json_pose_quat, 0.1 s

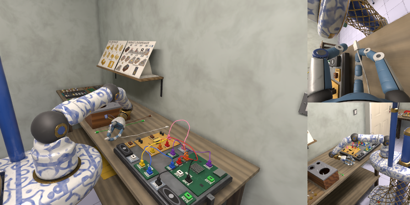R 366 233 43, -73 -49 -47, 39 27 -88, 20, tips 0 -40 146, 8 4 147, -4 2 147. Base. Camera 17 -637 588, 57 75 -33, 80 -60 2
{"arm": {"position": [0.366, 0.233, 0.043], "rotation": [0.243, -0.400, -0.759, 0.452], "gripper": 0.020, "thumb": [0.000, -0.040, 0.146], "index": [0.008, 0.004, 0.147], "middle": [-0.004, 0.002, 0.147]}, "base": [0.000, 0.000, 0.000]}

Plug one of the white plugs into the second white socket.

{"arm": {"position": [0.344, 0.233, 0.044], "rotation": [0.297, -0.442, -0.711, 0.460], "gripper": 0.016, "index": [0.006, 0.003, 0.146], "middle": [-0.002, 0.002, 0.145]}}
